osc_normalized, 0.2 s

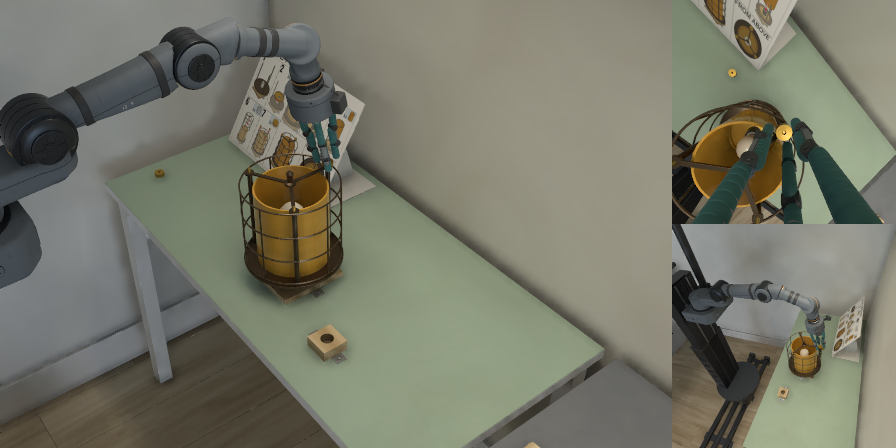R 795 5 278, 21 0 -98, 98 -2 21, 33. Base. Camera -99 -1232 1333, 46 62 -63, 80 -60 -1

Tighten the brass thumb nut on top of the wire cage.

[0.001, 0.000, -0.003, -0.129, -0.001, 0.633, 0.49, 0.000, 0.000, 0.000]
